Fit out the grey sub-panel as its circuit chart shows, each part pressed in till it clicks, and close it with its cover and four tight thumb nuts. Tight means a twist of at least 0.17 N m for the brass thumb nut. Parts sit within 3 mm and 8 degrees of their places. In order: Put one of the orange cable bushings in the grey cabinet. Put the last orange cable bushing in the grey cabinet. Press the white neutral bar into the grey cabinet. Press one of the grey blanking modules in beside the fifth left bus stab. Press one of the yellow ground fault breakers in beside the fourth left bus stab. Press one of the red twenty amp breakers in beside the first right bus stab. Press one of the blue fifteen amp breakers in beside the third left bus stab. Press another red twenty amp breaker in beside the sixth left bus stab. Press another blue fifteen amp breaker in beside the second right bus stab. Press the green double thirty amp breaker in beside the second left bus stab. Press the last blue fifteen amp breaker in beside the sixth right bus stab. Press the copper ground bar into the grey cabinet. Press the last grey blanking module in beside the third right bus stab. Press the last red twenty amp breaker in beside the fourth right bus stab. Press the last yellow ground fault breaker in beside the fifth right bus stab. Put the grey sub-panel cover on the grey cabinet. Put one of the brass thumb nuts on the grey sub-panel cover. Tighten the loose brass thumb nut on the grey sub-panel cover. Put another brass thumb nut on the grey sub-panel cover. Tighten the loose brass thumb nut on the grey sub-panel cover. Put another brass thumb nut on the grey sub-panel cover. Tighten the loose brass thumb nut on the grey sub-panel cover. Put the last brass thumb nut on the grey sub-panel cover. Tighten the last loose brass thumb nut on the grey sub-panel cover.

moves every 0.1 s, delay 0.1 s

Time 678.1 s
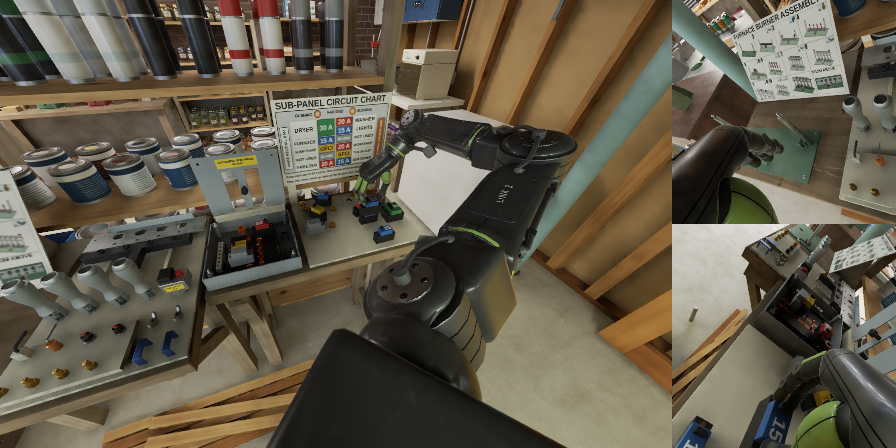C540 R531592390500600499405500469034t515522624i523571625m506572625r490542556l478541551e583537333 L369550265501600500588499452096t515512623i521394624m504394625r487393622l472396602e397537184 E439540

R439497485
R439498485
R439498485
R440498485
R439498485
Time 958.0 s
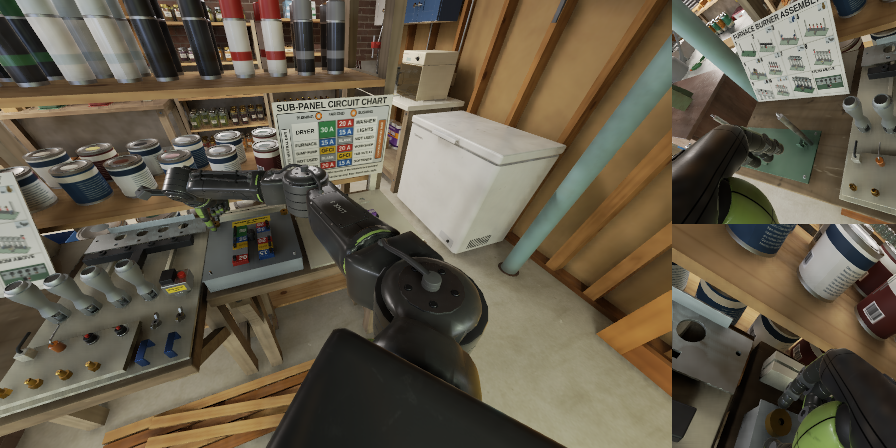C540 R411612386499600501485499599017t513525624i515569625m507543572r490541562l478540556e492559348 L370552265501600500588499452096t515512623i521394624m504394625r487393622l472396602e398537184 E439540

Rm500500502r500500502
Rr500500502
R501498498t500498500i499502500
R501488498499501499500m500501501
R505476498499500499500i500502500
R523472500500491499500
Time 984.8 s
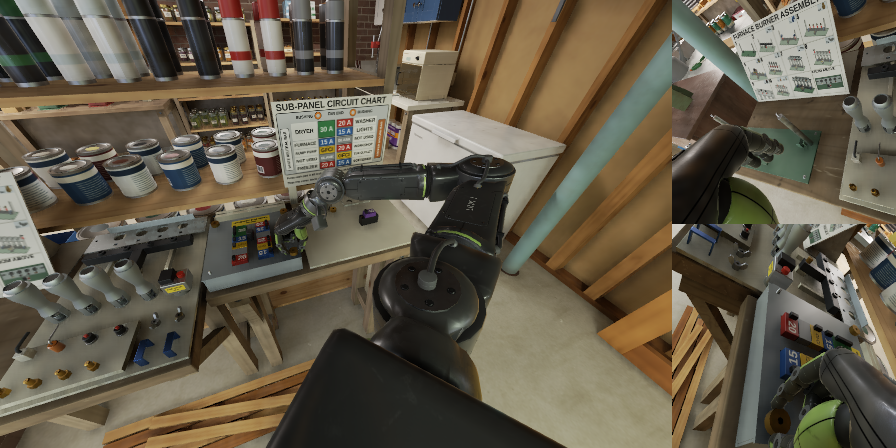C540 R477612356500600500400500503008t510531625i520563625m506544570r490541562l478541556e575551343 L369552265501600500588499452096t515512623i521394624m504394625r487393622l472396602e398537184 E439540

hold
Rt502499499i499503500
Rt501496499i499506500
Rt498496499i500505500
Rt493499500i506502500
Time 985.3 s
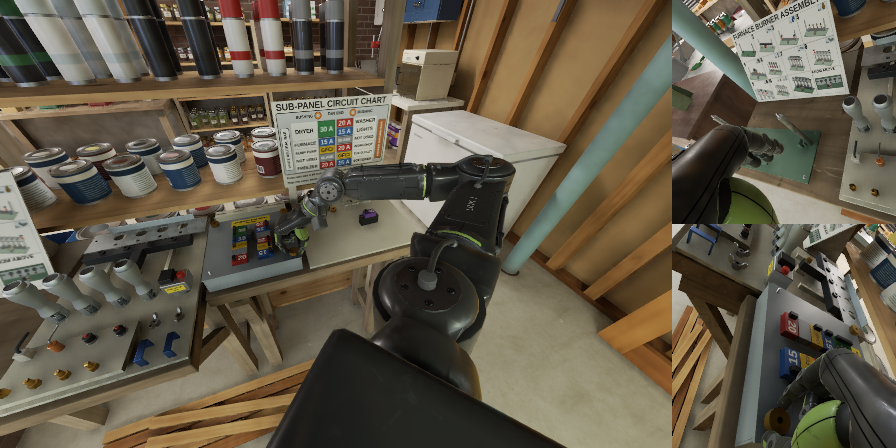C540 R477612356500600500400500503012t517529624i515567625m506544570r490541562l478541556e575551343 L369552265501600500588499452096t515512623i521394624m504394625r487393622l472396602e398537184 E439540

Rt487503500i512497500
Rt485507500i514494500
Rt490508500i510493500
Rt499510500i502491499
Rt508513499i495487497
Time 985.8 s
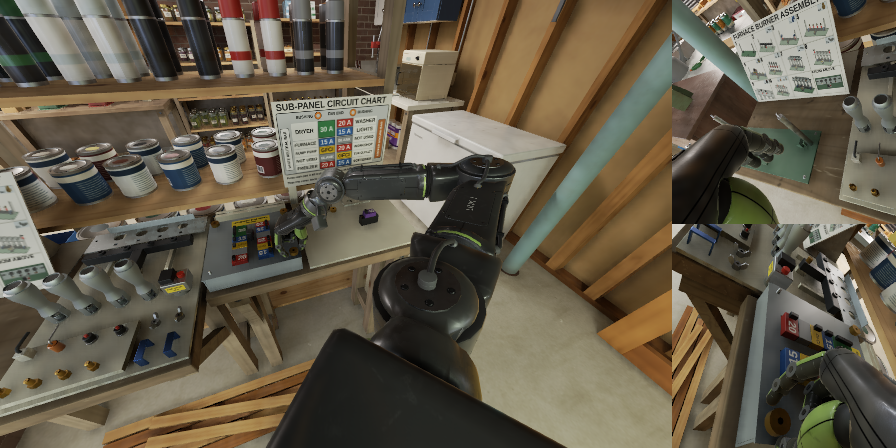C540 R477612356500600500400500503007t500532624i530564625m506544570r490541562l478541556e575551343 L369552265501600500588499452096t515512623i521394624m504394625r487393622l472396602e398537184 E439540

Rt512514497i492485495
Rt513510499i494490497
Rt513509498
Ri494490496
Rt513511496
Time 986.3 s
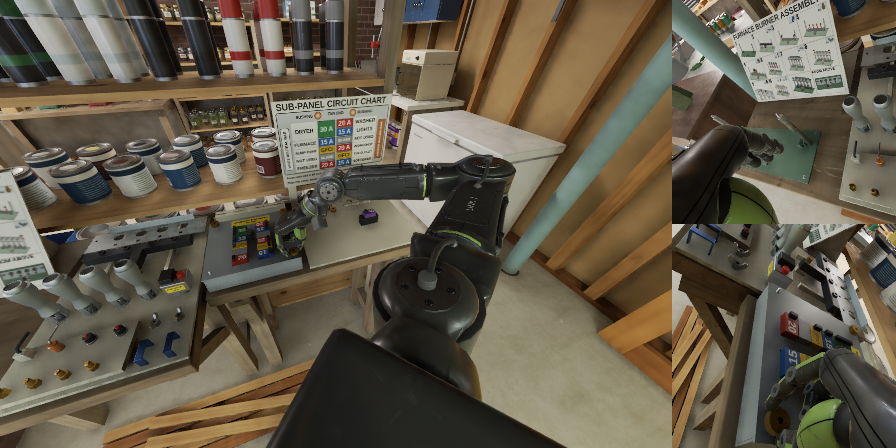C540 R477612356500600500400500503001t503535624i527559625m506544570r490541562l478541556e575551343 L369552265501600500588499452096t515512623i521394624m504394625r487393622l472396602e398537184 E439540

Rt514512496i494489495
Rt514514495i494489495
Rt513515495i494488495
Rt512516494
Rt510517494
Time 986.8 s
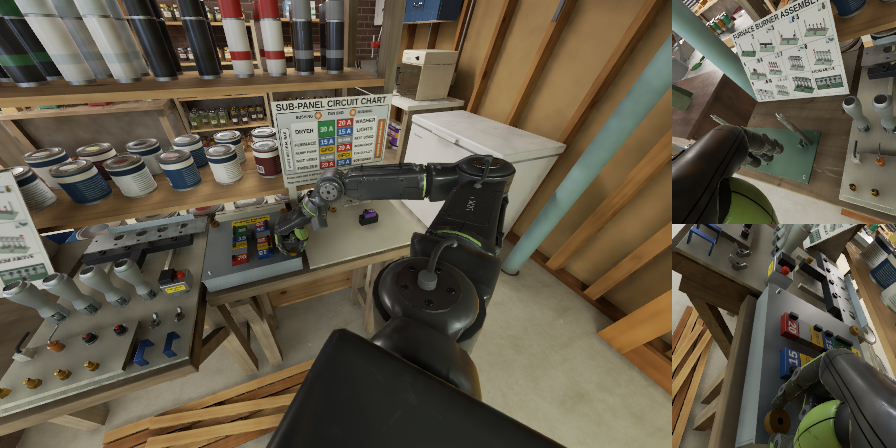C540 R477612356500600500400500503008t510531624i519563625m506544570r490541562l478541556e575551343 L369552265501600500588499452096t515512623i521394624m504394625r487393622l472396602e398537184 E439540

Rt504500500i498502500
Rt501497500i498505500
Rt499496500i498505500
Rt495498499i503503499
Rt489501500i510499500
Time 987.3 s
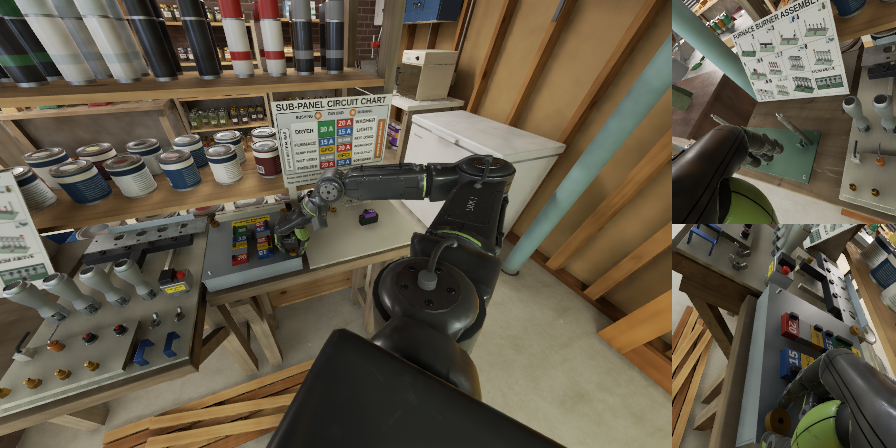C540 R477612356500600500400500503014t517528624i515568625m506544570r490541562l478541556e575551343 L369552265501600500588499452096t515512623i521394624m504394625r487393622l472396602e398537184 E439540

Rt485505500i514495500
Rt487507500i513493500
Rt495509499i505492499
Rt505512499i497489498
Rt511514498i492486496
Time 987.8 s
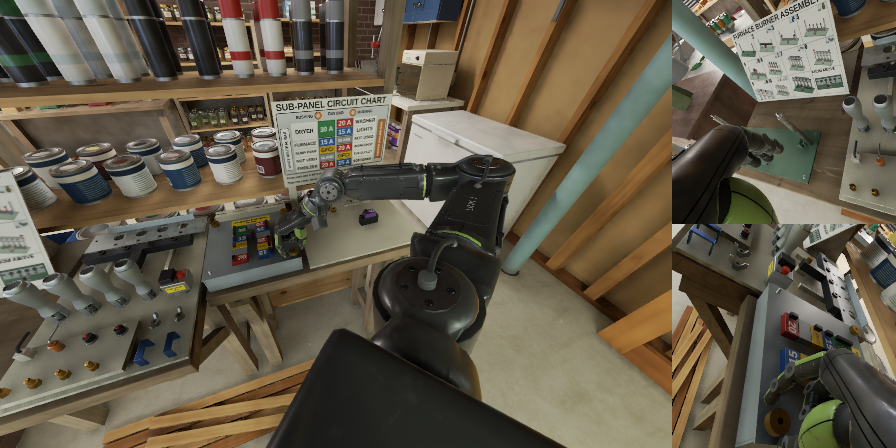C540 R477612356500600500400500503005t500534624i531562625m506544570r490541562l478541556e575551343 L369552265501600500588499452096t515512623i521394624m504394625r487393622l472396602e398537184 E439540

Rt514510499
Ri495491497
Rt513510498i495491496
Rt513511497i495490496
Rt513512495i494489495
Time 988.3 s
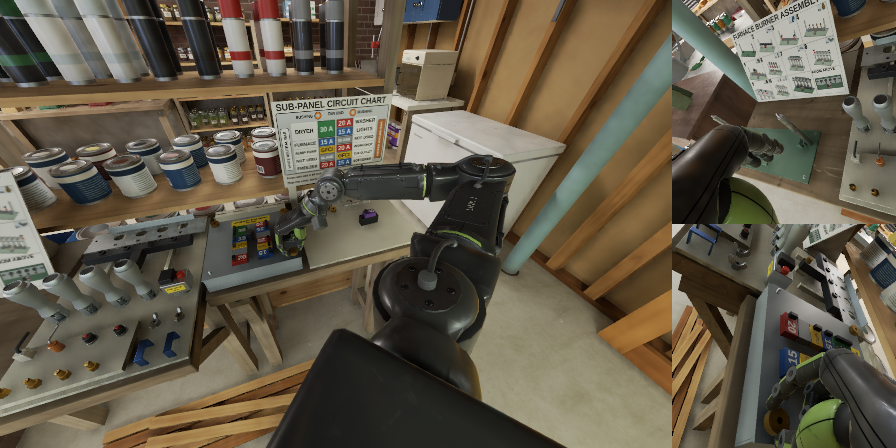C540 R477612356500600500400500503002t505535625i526560625m506544570r490541562l478541556e575551343 L369552265501600500588499452096t515512623i521394624m504394625r487393622l472396602e398537184 E439540

Rt513513495i494489495
Rt512515495i494488495
Rt511516494
Rt510517494
Rt504501499i498501500
